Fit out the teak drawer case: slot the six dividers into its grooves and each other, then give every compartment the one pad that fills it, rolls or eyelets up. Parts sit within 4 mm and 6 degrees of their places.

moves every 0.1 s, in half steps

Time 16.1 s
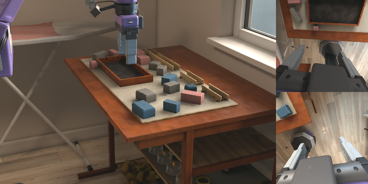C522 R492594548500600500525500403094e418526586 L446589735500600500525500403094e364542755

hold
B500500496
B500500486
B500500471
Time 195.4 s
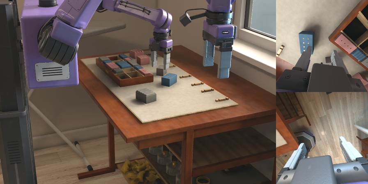C522 R552594518500600500521500402094e480525559 L527652697499600500421499561056e453581738

L573512444499476497500
L542514468499486497500
L518510488
hold
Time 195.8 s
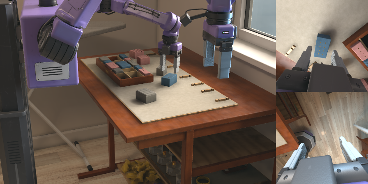C522 R552594518500600500521500402094e480525559 L535654691500600500416500554056e463582730

hold
hold
L500520500
L500538500
L500544500
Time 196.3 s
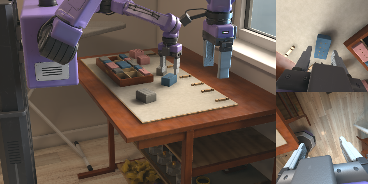C522 R552594518500600500521500402094e480525559 L535657691500600500416500554056e463583730

L500534500
hold
L499508502
hold
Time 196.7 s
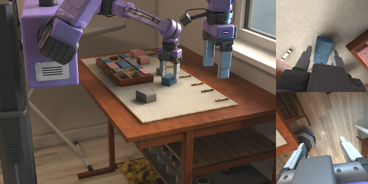C522 R552594518500600500521500402094e480525559 L535661691500600500416500554056e463585730

L499500502500500500476
hold
hold
hold
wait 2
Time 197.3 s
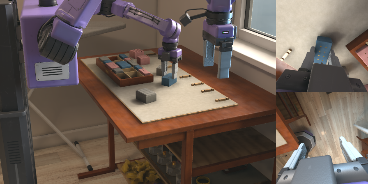C522 R552594518500600500521500402094e480525559 L535661691500600500416500554039e463585730

L500476500500500500490
L493452500500496500500
L462428503500480500500e467464526
L426424505500460500500e440460544
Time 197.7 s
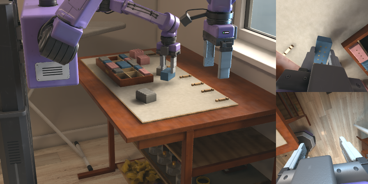C522 R552594518500600500521500402094e480525559 L532653691501600500412501548038e461581731

L389438509499442502500e417468557
L371460510499432502500
L361482511501428503500
L358494511501424503500
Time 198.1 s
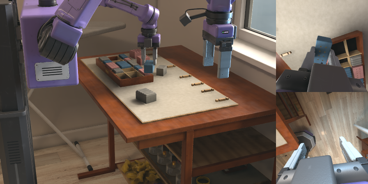C522 R552594518500600500521500402094e480525559 L509646693501600500400501510038e445576741

L358500511499424504500
L362502509498426503500
L385508508499438502500
L416514505499454502500
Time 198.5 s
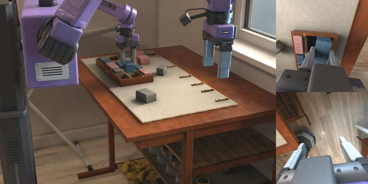C522 R552594518500600500521500402094e480525559 L487646695501600500405501468038e425578748

L454514503
L481508499501490503500
hold
hold
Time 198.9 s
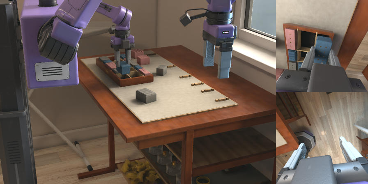C522 R552594518500600500521500402094e480525559 L483648695500600500408500461038e420580748

hold
L499514502
L501528503
L501540503e504514501
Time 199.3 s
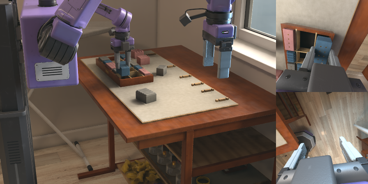C522 R552594518500600500521500402094e480525559 L483651695500600500408500461038e420581748

L501538503e506516499
L500540500
L500538500
L498532499
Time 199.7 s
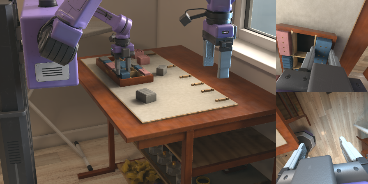C522 R552594518500600500521500402094e480525559 L483658695500600500408500461038e421583748

L500520500
hold
L500502500
hold
hold
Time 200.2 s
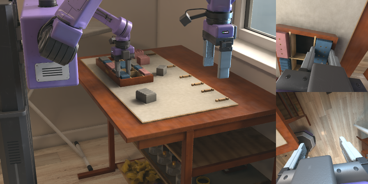C522 R552594518500600500521500402094e480525559 L483660695500600500408500461038e422583748

L500500500500500500510
L500500500500500500509
hold
hold
L500488500
